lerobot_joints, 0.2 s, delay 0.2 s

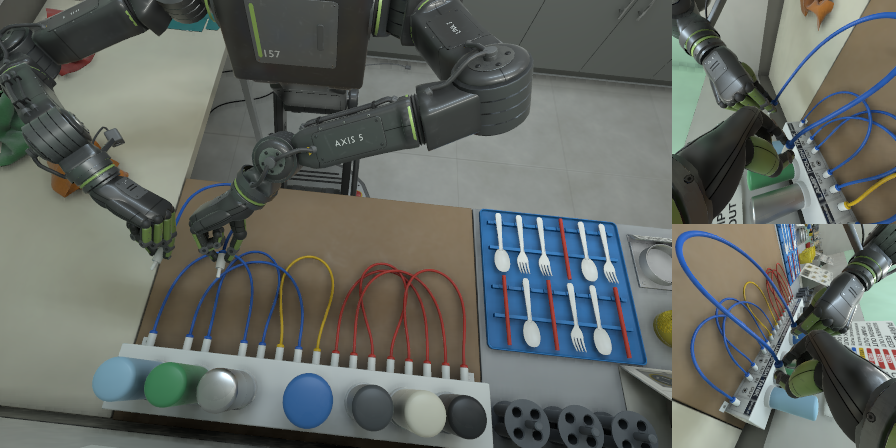R joints 61 64 -54 115 87 -53 -58, 503 -200 198, 63 0 -78, -1 100 0, 0, tips 17 42 122, 15 64 127, 7 43 65, -10 41 58, -21 38 54. L joints 111 16 -113 105 59 -32 10, 503 -86 197, 61 0 -79, 0 100 0, 1, tips 16 -36 123, 16 -59 124, 7 -45 63, -10 -43 56, -20 -38 54. Torso joints 457. Base. Camera 691 109 810, -40 0 -92, -8 100 3
{"right_j1.pos": 61.4, "right_j2.pos": 63.6, "right_j3.pos": -53.7, "right_j4.pos": 115.3, "right_j5.pos": 86.8, "right_j6.pos": -53.1, "right_j7.pos": -58.1, "right_grip.pos": 0, "right_thumb_x.pos": 17.2, "right_thumb_y.pos": 41.6, "right_thumb_z.pos": 122.1, "right_index_x.pos": 15.0, "right_index_y.pos": 64.3, "right_index_z.pos": 127.5, "right_middle_x.pos": 6.7, "right_middle_y.pos": 43.5, "right_middle_z.pos": 65.2, "right_ring_x.pos": -9.8, "right_ring_y.pos": 41.3, "right_ring_z.pos": 58.0, "right_little_x.pos": -20.7, "right_little_y.pos": 38.3, "right_little_z.pos": 53.9, "left_j1.pos": 111.0, "left_j2.pos": 16.5, "left_j3.pos": -112.9, "left_j4.pos": 104.6, "left_j5.pos": 59.3, "left_j6.pos": -31.9, "left_j7.pos": 10.3, "left_grip.pos": 1, "left_thumb_x.pos": 15.9, "left_thumb_y.pos": -36.1, "left_thumb_z.pos": 122.8, "left_index_x.pos": 16.3, "left_index_y.pos": -59.4, "left_index_z.pos": 124.0, "left_middle_x.pos": 6.8, "left_middle_y.pos": -44.7, "left_middle_z.pos": 62.8, "left_ring_x.pos": -10.0, "left_ring_y.pos": -42.6, "left_ring_z.pos": 56.1, "left_little_x.pos": -20.1, "left_little_y.pos": -37.8, "left_little_z.pos": 54.4, "t1.pos": 457.2, "forward.pos": 0.0, "left.pos": 0.0, "turn_left.pos": 0.0}

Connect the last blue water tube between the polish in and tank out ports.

{"right_j1.pos": 61.2, "right_j2.pos": 62.3, "right_j3.pos": -54.0, "right_j4.pos": 113.1, "right_j5.pos": 86.7, "right_j6.pos": -53.0, "right_j7.pos": -59.5, "right_grip.pos": 0, "right_thumb_x.pos": 18.8, "right_thumb_y.pos": 61.0, "right_thumb_z.pos": 112.6, "right_index_x.pos": 18.4, "right_index_y.pos": 42.7, "right_index_z.pos": 120.5, "right_middle_x.pos": 6.7, "right_middle_y.pos": 43.5, "right_middle_z.pos": 65.1, "right_ring_x.pos": -10.0, "right_ring_y.pos": 41.5, "right_ring_z.pos": 57.4, "right_little_x.pos": -20.1, "right_little_y.pos": 38.3, "right_little_z.pos": 54.2, "left_j1.pos": 110.3, "left_j2.pos": 16.0, "left_j3.pos": -113.6, "left_j4.pos": 102.5, "left_j5.pos": 60.0, "left_j6.pos": -30.5, "left_j7.pos": 8.7, "left_grip.pos": 0, "left_thumb_x.pos": 19.3, "left_thumb_y.pos": -58.9, "left_thumb_z.pos": 112.8, "left_index_x.pos": 20.1, "left_index_y.pos": -36.6, "left_index_z.pos": 113.9, "left_middle_x.pos": 6.8, "left_middle_y.pos": -44.8, "left_middle_z.pos": 62.8, "left_ring_x.pos": -10.2, "left_ring_y.pos": -42.8, "left_ring_z.pos": 55.6, "left_little_x.pos": -19.3, "left_little_y.pos": -37.8, "left_little_z.pos": 54.7, "t1.pos": 457.2, "forward.pos": 0.1, "left.pos": 0.2, "turn_left.pos": 0.0}
